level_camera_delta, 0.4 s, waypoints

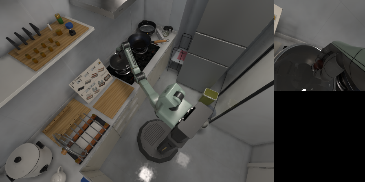R -225 1090 1088, 0 100 0, -58 0 82, 27, tips 20 31 148, 31 77 150, 8 78 150, -14 52 68. Base. Camera 2106, -3 87 50, 100 3 0

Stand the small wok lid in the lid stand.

R501448499500500500486t503535488i497483494m500484493r500500500
